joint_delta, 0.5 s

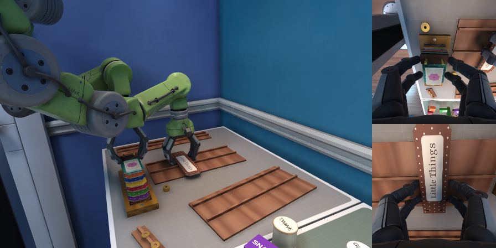R joints -40 11 31 56 139 121 -4, 448 111 21, 0 0 -100, -100 -5 0, 57, tips 18 -37 147, 18 36 147, -18 37 147, -18 -36 147. L joints -22 -53 53 110 144 131 -20, 268 70 85, 1 -21 -98, 100 4 0, 53, tips 18 34 147, 18 -35 147, -18 -32 146, -18 32 146. Torso joints 748. Base. Camera 241 -589 386, 30 90 -31, 94 -33 -5

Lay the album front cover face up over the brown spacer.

R500500500500500500500481t500505499i500493499m500493499r500507499 L500503497498502497502502t500501500i500498500m500499500r500501500
